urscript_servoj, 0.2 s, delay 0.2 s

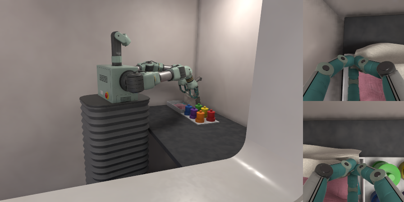R joints 96 -6 -104 40 -124 82 -19, 737 12 1016, 48 -8 -87, -61 -74 -27, 6, tips 0 -3 146, -7 5 144, -19 9 143. L joints 98 12 -113 36 -108 72 -65, 787 219 1018, 47 13 -87, 29 -96 1, 1, tips 0 9 147, 6 -2 148, -9 -5 147. Torso joints 388. Base. Camera -479 -1257 1396, 50 83 -24, 86 -52 1
servoj([1.6708, -0.1131, -1.8110, 0.6978, -2.1685, 1.4236, -0.3332]) # right
rq_move(244) # right
set_thumb([0.000, -0.003, 0.146]) # right
set_index([-0.007, 0.005, 0.144]) # right
set_middle([-0.019, 0.009, 0.143]) # right
servoj([1.7021, 0.2089, -1.9665, 0.6367, -1.8879, 1.2524, -1.1349]) # left
rq_move(252) # left
set_thumb([0.000, 0.009, 0.147]) # left
set_index([0.006, -0.002, 0.148]) # left
set_middle([-0.009, -0.005, 0.147]) # left
set_torso([0.388])
set_base([0.000, 0.000, 0.0000])

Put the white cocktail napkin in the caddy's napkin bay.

servoj([1.6491, -0.0810, -1.8243, 0.7969, -2.1994, 1.4056, -0.2432]) # right
rq_move(226) # right
set_thumb([0.000, 0.016, 0.132]) # right
set_index([-0.025, -0.015, 0.124]) # right
set_middle([-0.002, 0.001, 0.134]) # right
servoj([1.6895, 0.2532, -1.9828, 0.7470, -1.9217, 1.2206, -1.0409]) # left
rq_move(206) # left
set_thumb([0.000, -0.015, 0.132]) # left
set_index([-0.023, 0.013, 0.124]) # left
set_middle([0.021, 0.012, 0.125]) # left
set_base([0.000, 0.000, -0.0005])
